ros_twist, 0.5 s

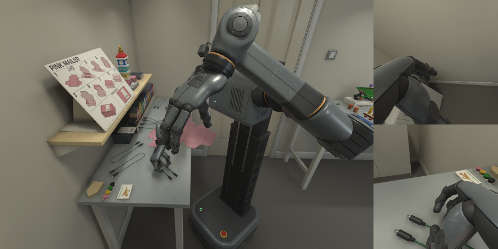R 426 -129 36, -15 45 -88, 98 17 -8, 11, tips 17 27 108, 26 66 109, 6 44 75, -13 40 67. L 557 240 523, 0 0 -100, -100 0 0, 96, tips 17 13 122, 29 -106 123, 6 -107 125, -18 -107 121. Base. Camera 769 509 743, -53 -68 -51, -79 61 0

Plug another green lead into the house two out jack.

right_twist: {linear: {x: -0.002, y: 0.035, z: -0.032}, angular: {x: 0.00, y: 0.00, z: -0.04}}
right_gripper: {position: 0.012}
right_thumb: {thumb_x: 0.000, thumb_y: 0.000, thumb_z: 0.000}
right_index: {index_x: 0.000, index_y: 0.000, index_z: 0.000}
right_middle: {middle_x: 0.000, middle_y: 0.000, middle_z: 0.000}
right_ring: {ring_x: 0.000, ring_y: 0.000, ring_z: 0.000}
left_twist: {linear: {x: 0.000, y: 0.000, z: 0.000}, angular: {x: 0.00, y: 0.00, z: 0.00}}
left_gripper: {position: 0.096}
left_thumb: {thumb_x: 0.000, thumb_y: 0.000, thumb_z: 0.000}
left_index: {index_x: 0.000, index_y: 0.000, index_z: 0.000}
left_middle: {middle_x: 0.000, middle_y: 0.000, middle_z: 0.000}
left_ring: {ring_x: 0.000, ring_y: 0.000, ring_z: 0.000}
cmd_vel: {linear: {x: 0.000, y: 0.000}, angular: {z: 0.000}}
